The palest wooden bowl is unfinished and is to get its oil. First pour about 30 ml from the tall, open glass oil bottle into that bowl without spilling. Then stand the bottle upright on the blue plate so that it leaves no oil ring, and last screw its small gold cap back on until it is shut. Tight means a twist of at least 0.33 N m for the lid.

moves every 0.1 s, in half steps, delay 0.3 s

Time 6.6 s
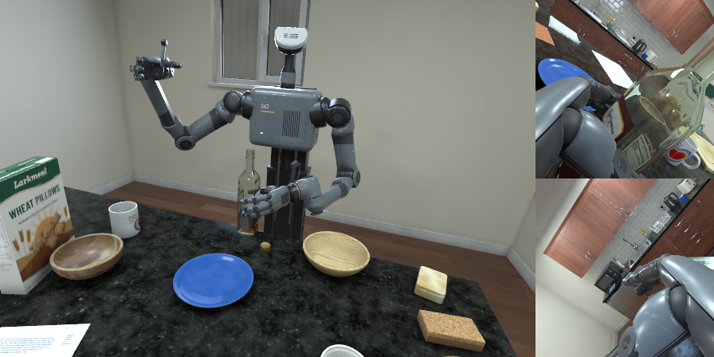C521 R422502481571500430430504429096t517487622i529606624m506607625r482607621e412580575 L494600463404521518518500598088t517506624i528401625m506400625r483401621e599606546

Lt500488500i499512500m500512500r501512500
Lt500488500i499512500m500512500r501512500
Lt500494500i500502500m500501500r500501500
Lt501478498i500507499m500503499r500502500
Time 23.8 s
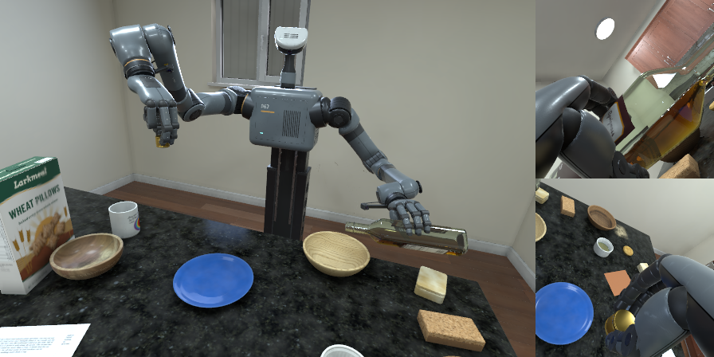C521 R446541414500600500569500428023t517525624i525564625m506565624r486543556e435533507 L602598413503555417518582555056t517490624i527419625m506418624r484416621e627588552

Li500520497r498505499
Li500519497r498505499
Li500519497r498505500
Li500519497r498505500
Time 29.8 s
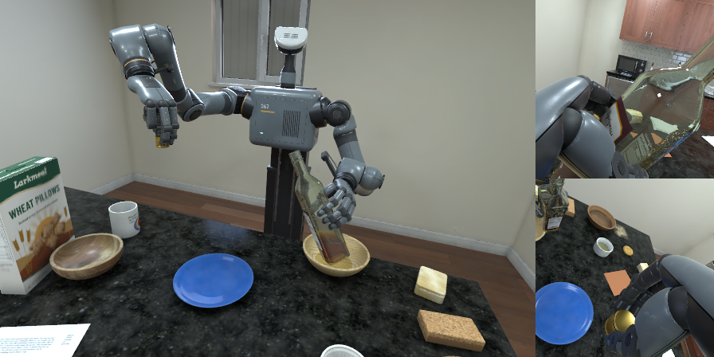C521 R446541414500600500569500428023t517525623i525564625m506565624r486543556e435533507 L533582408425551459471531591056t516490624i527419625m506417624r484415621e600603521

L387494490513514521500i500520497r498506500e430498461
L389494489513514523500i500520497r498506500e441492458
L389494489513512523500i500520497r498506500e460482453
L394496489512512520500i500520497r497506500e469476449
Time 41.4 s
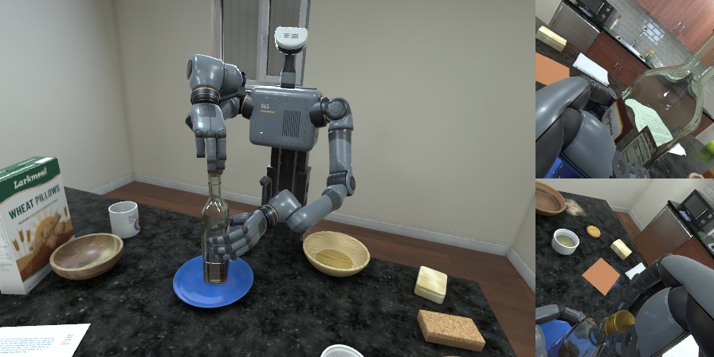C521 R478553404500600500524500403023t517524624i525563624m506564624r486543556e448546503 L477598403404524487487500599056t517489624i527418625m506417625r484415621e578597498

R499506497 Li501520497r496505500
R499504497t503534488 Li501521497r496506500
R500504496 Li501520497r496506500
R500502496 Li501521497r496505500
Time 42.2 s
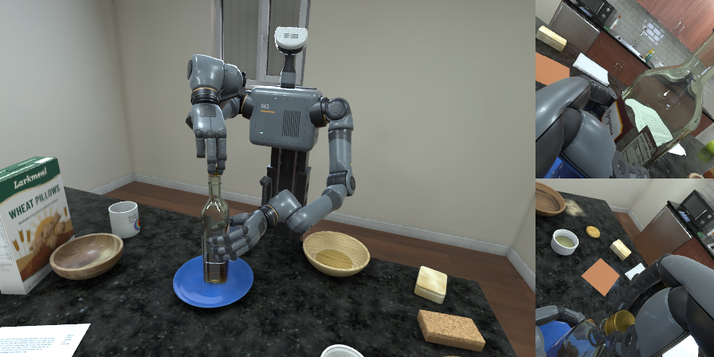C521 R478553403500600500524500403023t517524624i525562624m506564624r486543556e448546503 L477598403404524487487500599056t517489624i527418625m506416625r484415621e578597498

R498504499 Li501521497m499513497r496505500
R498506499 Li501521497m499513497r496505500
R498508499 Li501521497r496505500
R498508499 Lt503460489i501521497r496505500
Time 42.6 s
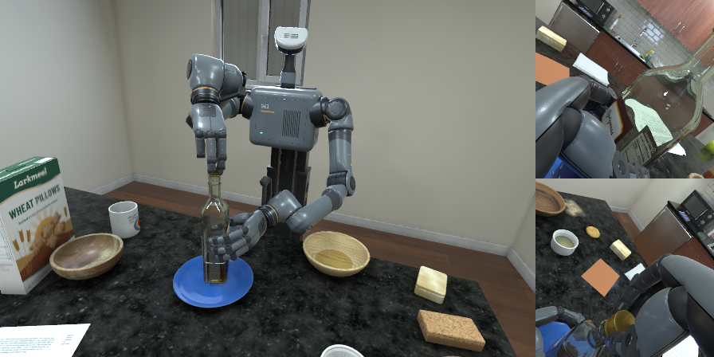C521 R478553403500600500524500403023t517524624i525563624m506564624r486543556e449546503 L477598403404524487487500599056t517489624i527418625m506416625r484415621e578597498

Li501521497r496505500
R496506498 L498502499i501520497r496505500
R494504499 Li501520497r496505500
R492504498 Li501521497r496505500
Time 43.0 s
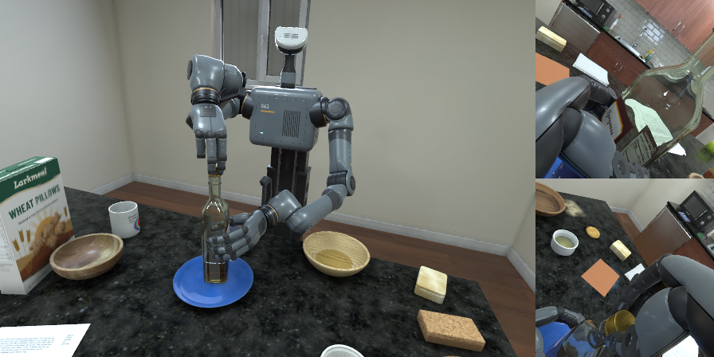C521 R478553403500600499524499403023t517524624i525562624m506564624r486543556e448546503 L477598403404524487487500599056t517489624i527418625m506416624r484415621e578597498

Li501521497r496505500
R497502501 Li501521497r496505500
Li501521497r496505500
R499500502 Li501520497r496505500
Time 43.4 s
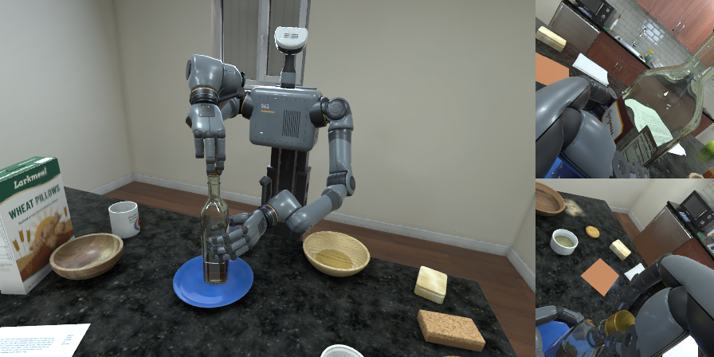C521 R477553403500600500524500403023t517524624i525563624m506564624r486543556e448546503 L477598403404524487487500599056t517489624i527418625m506416624r484415621e578597498

R498498504 Li501520497r496505500
R499502502 Li501520497r496505500
R498504499 Li501521497r496505500
R500506500 Li501521497r496505500
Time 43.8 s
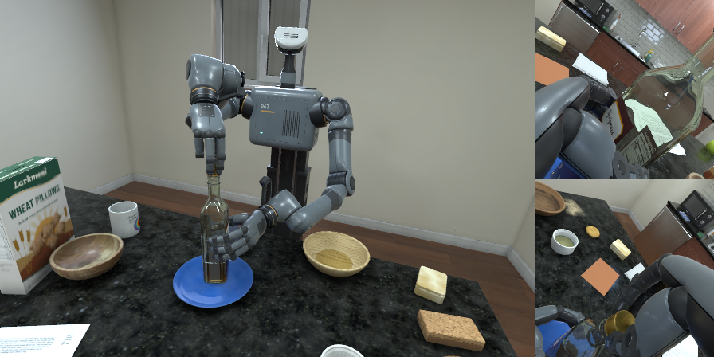C521 R477553404500600500524500403023t517524624i525563624m506564624r486543556e448546503 L477598403404524487487500599056t517489623i527418625m506416624r484415621e578597499

R498508499 Li501521497r496505500
R499508497 Li501520497r496505500
R497506496 Li501521497r496505500
R499504497 Li501521497r496505500
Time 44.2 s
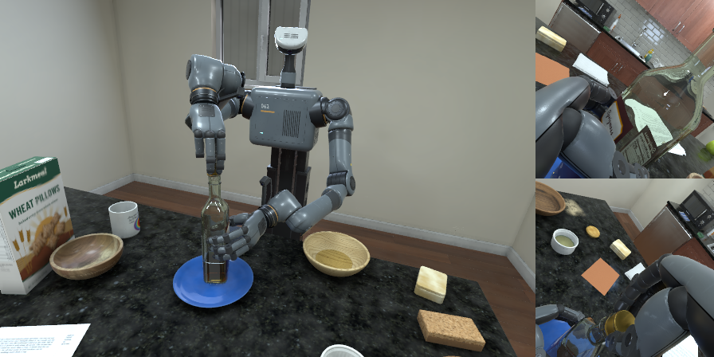C521 R477553404500600499524499403023t517524624i525563624m506564624r486543556e448547503 L477598403404524487487500599056t517489623i527418625m506416624r484415621e578597499

R500504500 Li501521497r496505500
Li501521497r496505500
R500500500 Li501520497r496505500
R502500501 Li501520497r496505499
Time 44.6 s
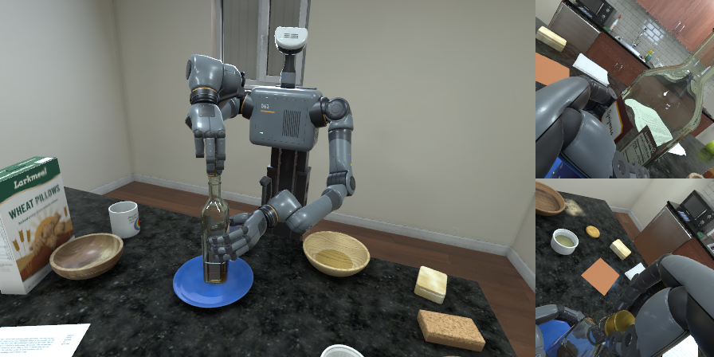C521 R478553404500600500524500403023t517524624i525562624m506564624r486543556e448547503 L477598403404524487487500599056t517489623i527418625m506416624r484415621e578597499

Li501521497r496505499
R504500497 Li501521497r496505500
Li501520497r496506500
R501502498 Li501520497r496506500
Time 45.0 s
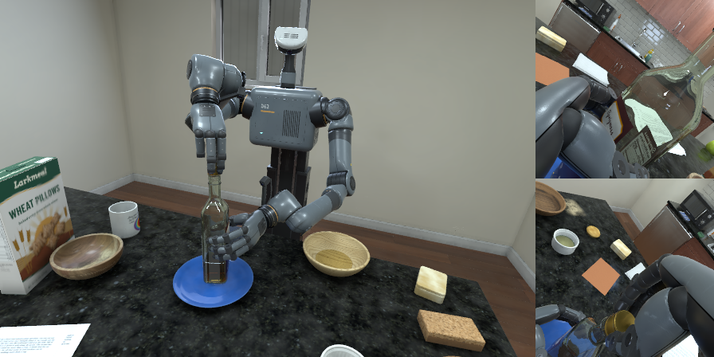C521 R478553404500600500524500403023t517524624i525562624m506564624r486543556e448547503 L477598403404524487487500599055t517489623i527418625m506416624r484415621e578597499

R500504500 Li501520497r496505500
R500508500 Li501520497r496505500
R498508499 Li501520497r496505500
Li501521497r496505500
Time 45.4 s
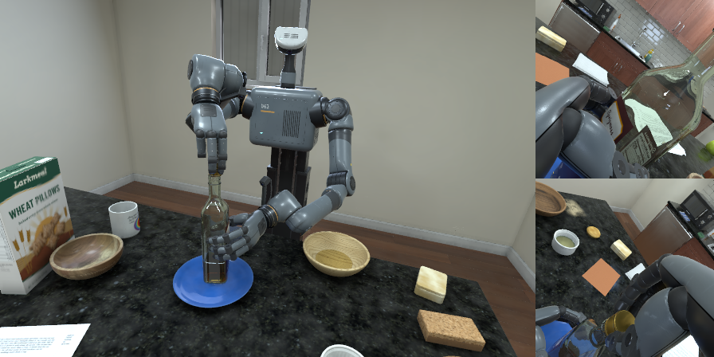C521 R478553404500600500524500403023t517524624i525562624m506564624r486543556e448547503 L477598403404524487487500599056t517489623i527418625m506416624r484415621e578597499

R496508498 Li501521497r496506500
R497504496 Li501521497r496506500
R498504495 Li501521497r496505500
Li501521497r496505500
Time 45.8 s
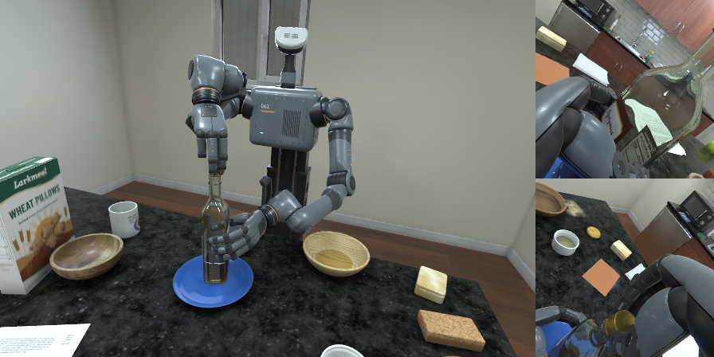C521 R478553404500600499524499403023t517524624i525562624m506564624r486543556e448547503 L477598403404524487487500599056t517489623i527418625m506416624r484415621e578597499

R501502498 Li501521497r496505500
R501502498 Li501521497r496505500
R500502496 Li501521497r496505500
R500500496 Li501521497r496505500
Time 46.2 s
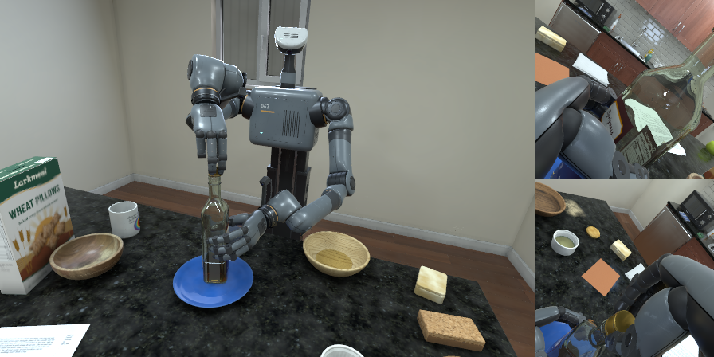C521 R478553404500600500524500403023t517524624i525562624m506564624r486543556e448546503 L477598403404524487487500599056t517489623i527418625m506416624r484415621e578597499

R499500497 Li501521497r496505500
R498504499 Li501521497r496505500
R498506499 Li501521497r496505500
R498508499 Li501521497r496505500
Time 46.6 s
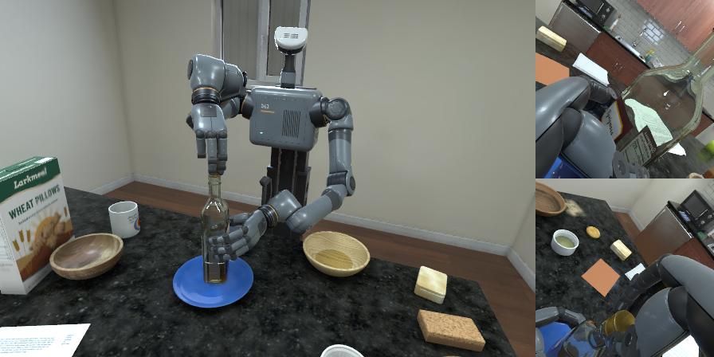C521 R479553403500600500524500403023t517524624i525562624m506564624r486543556e449546503 L477598403404524487487500599056t517489623i527418625m506416624r484415621e578597499

Li501521497r496505500
R498508499 Li501521497r496505500
R498506499 Li501521497r496505500
R496504495 Li501521497r496505500
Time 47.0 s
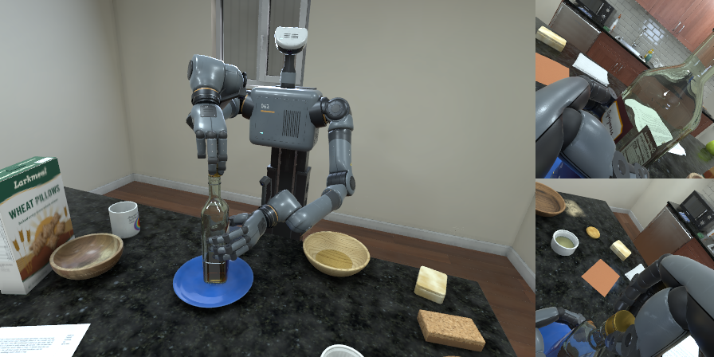C521 R479553403500600499524499403023t517524624i525562624m506564624r486543556e449546503 L477598403404524487487500599056t517489623i527418625m506416624r484415621e578597499

Li501521497r496505500
R497506496 Li501521497r496505500
R498508499 Li501521497r496505500
Li501521497r496505500
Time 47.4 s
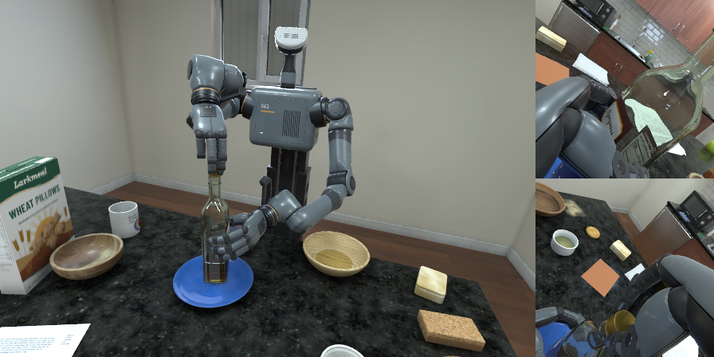C521 R478553403500600500524500403023t517524624i525562624m506564624r486543556e449546503 L477598403404524487487500599056t517489623i527418625m506416624r484415621e578597499

R500504500 Lt503460489i501520497r496505500
R498498499 Li501520497r496505500
Li501520498m499513498r496505500
R496500498 Li501521498m499513498r496505500
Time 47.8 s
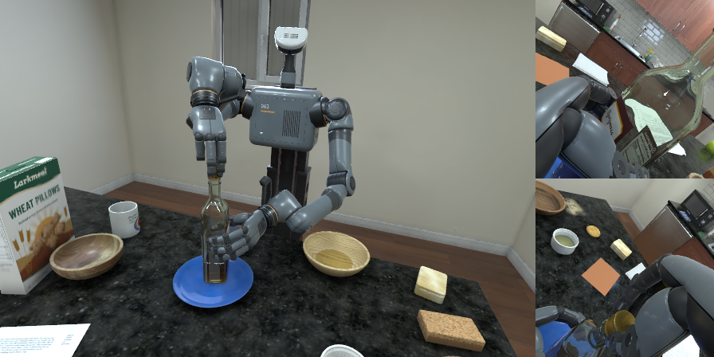C521 R478555403500600500524500403023t517524624i525562624m506564624r486543556e449546503 L477598403404524487487500599056t517489623i527418625m506416624r484415621e578597499

R498504499 Li501521497r496505499
R498508499 Li501521497m499513497r496505499
R500508500 Li501521497m499513497r496505500
R500506500 Li501521497r496506500
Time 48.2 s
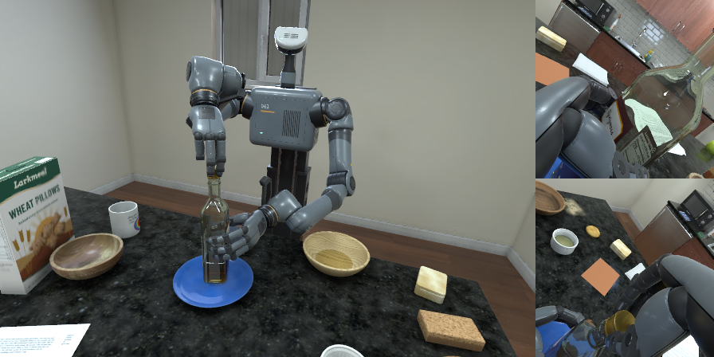C521 R478555403500600500524500403023t517524624i525563624m506564624r486543556e449546503 L477598403404524487487500599056t517489623i527417625m506416625r484415621e578597499

R501506498 Li501521497m499513498r496506500
R501506498 Li501521497m499513498r496505500
R500506500 Li501521497r496505500
R498506499t502534487i499484494m500483492 Li501521497r496505500
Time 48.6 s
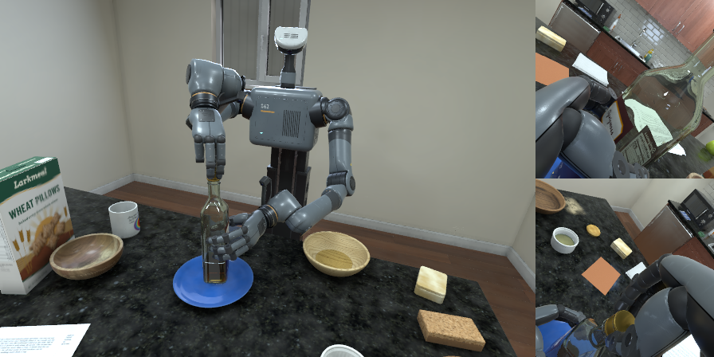C521 R478556403500600500524500403023t517524624i525562624m506564624r486543556e448547503 L477598403404524487487500599056t517489623i527418625m506416624r484415621e578597499

R498508499 Li501521497m499513497r496506500
R498510499 Li501521497m499514497r496506500
Li501521497m499514497r496506500
R498512499503500499500 Li501521497r496505500
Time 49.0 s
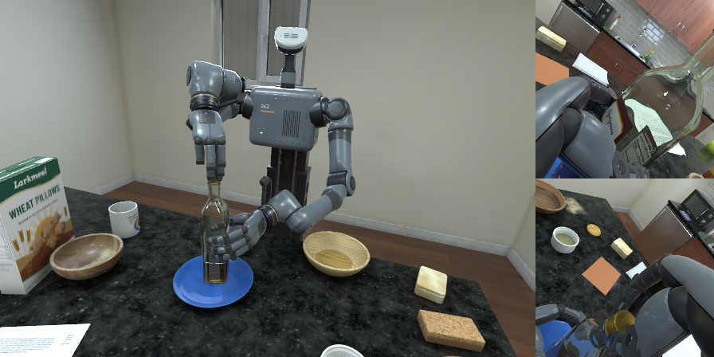C521 R478557403500600500524500403023t517524624i525563624m506564624r486543556e448548503 L477598403404524487487500599056t517489623i527417625m506416625r484415621e578597498

R498512499504502500500 Li501521497r496505500
R498510499 Li501521497r496505500
Li501521497r496505500
Li501521497r496505500
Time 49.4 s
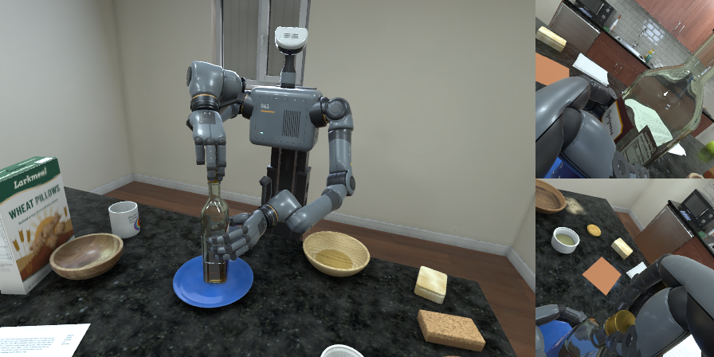C521 R478557403500600500524500403023t516524623i525563624m506564624r486543556e449547503 L477598403404524487487500599056t517489623i527417625m506416624r484415621e578597499

R499502497500500500500t504535487 L499500497i501521497r496505500
Li501521497r496505500
Li501521497r496505500
Li501521497r496505500
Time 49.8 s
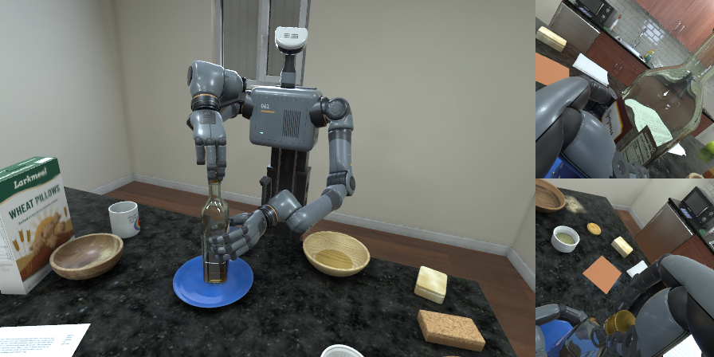C521 R478557403500600501523501403023t516524623i525563624m506564624r486543556e449547503 L477598403404524487487500599056t517489623i527418625m506416624r484415621e578597499

Li501521497r496505500
Li501521497r496505499
R498502499500524500500 Li501521497r496505499
R498504499500556500500 Li501521497r496505500
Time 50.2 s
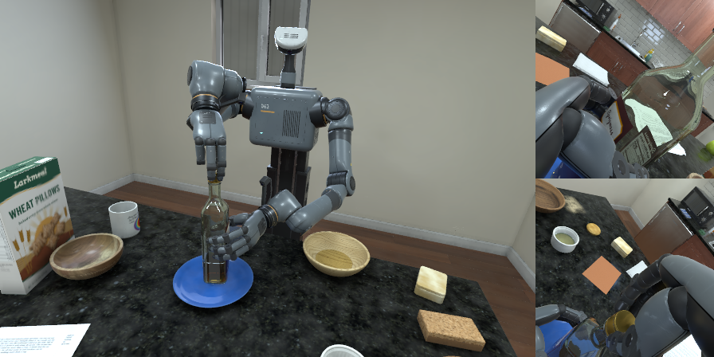C521 R478557403500600501523501403023t516524623i525563624m506564624r486543556e449547503 L477598403404524487487500599056t517489623i527418625m506416624r484415621e578597499

R500504500500576500500 L500500500i501521497r496506500
R501504498500584500500 Li501521497r496506500
R501504498500584500500e528470486 Li501521497r496506500
R500504500502584501500e532450483 Li501521497m499513498r496506500
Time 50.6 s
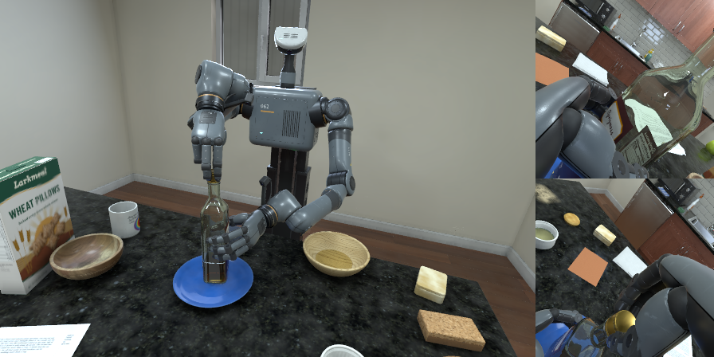C521 R478557403500600500489500401023t515524623i525563624m506565624r486543556e451548502 L477598403404524487487500599056t517489623i527418625m506416624r484415621e578597499

R496504500502584501500 Li501520497r496505500
R498504499500584500500t505531490i499485495m500484493 Li501520497r496505500
R502504501500560500500t502515497i500493498m500492497 Li501521497m499514497r496506500
R502504501500526500500t500499500i500501500m500500501 Li501521497m499514497r496506500
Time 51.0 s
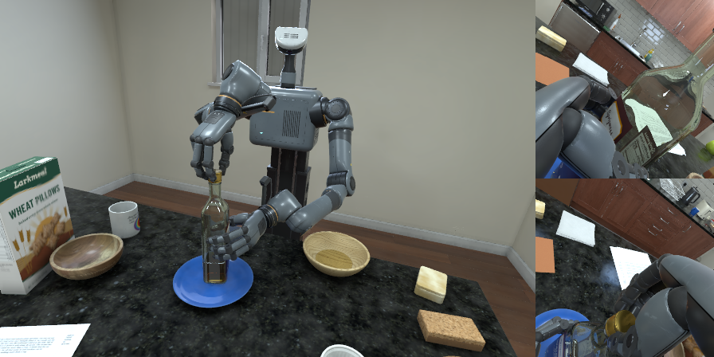C521 R477557402500600500433500426023t515524623i525563624m506565624r486543556e460540499 L477598403404524487487500599056t517489623i527418625m506416625r484415621e578597499

Rm500501500 Li501520497m499513497r496505500
Rt500499500i500502500m500502500 Li501520497m499513497r496505499
Rt500499500i500502500m500502500 Li501520497m499513497r496505499
Rt500497500i500503500m500503500 Li501520497m499513497r496505500
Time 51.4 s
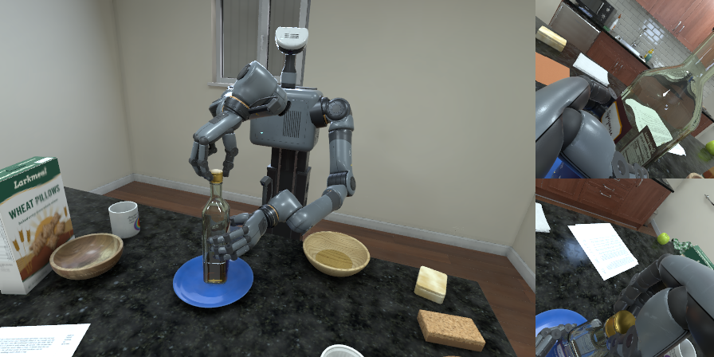C521 R478557402500600500415500447027t515522624i525564625m506566625r486543556e469536498 L477598403404524487487500599056t517489623i527418625m506416624r484415621e578597499

Rt501493500i501511500m500509500r500498504 Li501520497r496506500
Rt502496500r500499505 Li501521497r496506500
Ri501506500m500505500r500499505 Li501521497r496505500
Rt501501500r500499506 Li501521497r496505500
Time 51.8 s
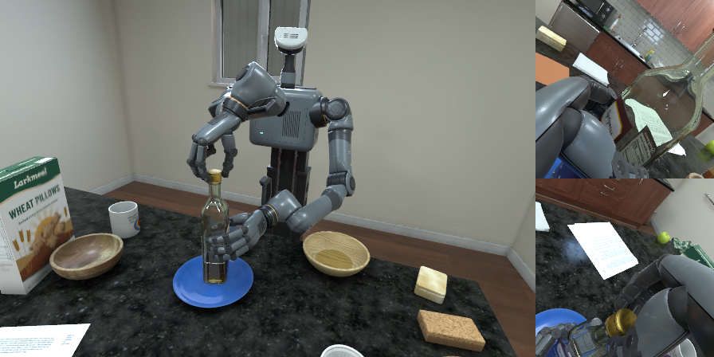C521 R478557402500600500416500446035t515519624i526570625m506571625r486543557e469536498 L477598403404524487487500599056t517489623i527418625m506416624r484415621e578597499

Li501520497r496505500
Rr500499504 Li501521497r496506500
Li501521497r496506500
Li501521497r496505500
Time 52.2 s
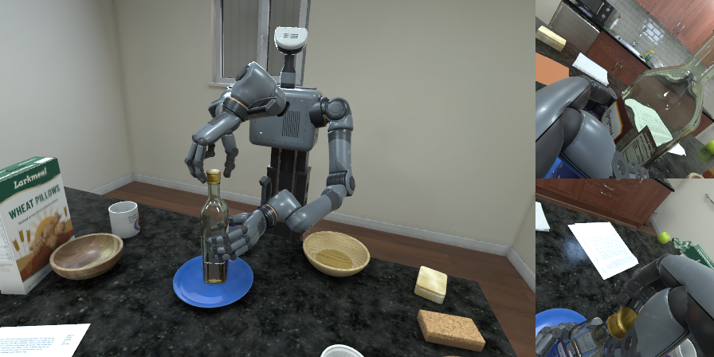C521 R477557402500600500416500446042t517517624i526576625m506576625r487541564e469536498 L477598403404524487487500599056t517489623i527418625m506416624r484415621e578597499

Li501520497r496505500
R497500501500474500500 Li501520497r496505500
R494500503500438500500e408534513 Li501521497m499513497r496505500
R490500506500416500500 Li501521497m499513497r496505500
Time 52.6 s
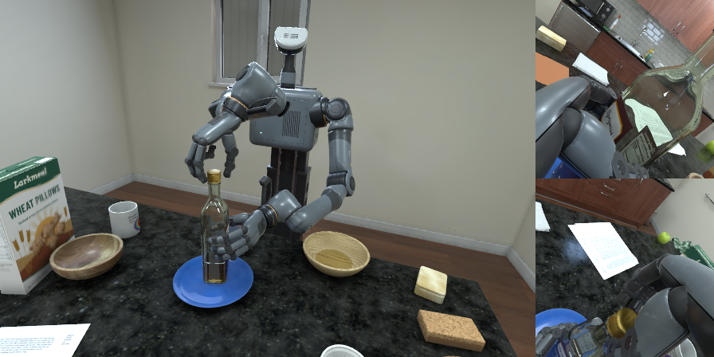C521 R477557402500600500416500446042t517518624i526576625m506576625r487540566e469536498 L477598403404524487487500599056t517489623i527418625m506416624r484415621e578597499

R495500504500410500500 Lt504460489i501521497m499513497r496505500
R502498501500410500500 Li501521497m499513497r495505500
R505498498500410500500 Li501521497r495505500
R505498496500410500500 Li501521497r495505500
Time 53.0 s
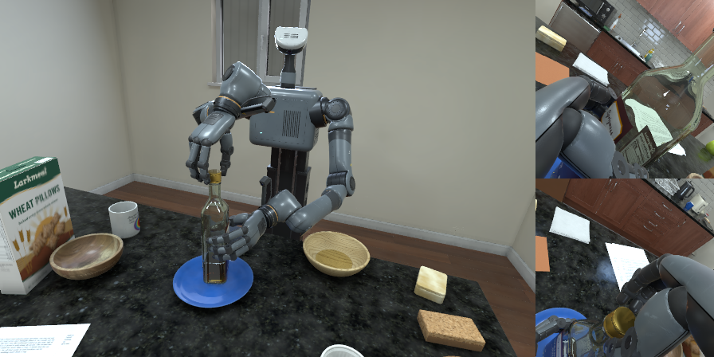C521 R476557403500600501456500410042t517518624i526576625m506576625r487540566e451543501 L477598403404524487487500599056t517489623i527418625m506416624r484415621e578597499

R502498496498410499500 Li501521497r495505500
R498498499499410497500 Li501521497r495505500
R498498499499412497500t500501500i500499500m500498500 Li501521497r495505500
R503498499498426499500t500502500 Li501521497m499513497r495505500
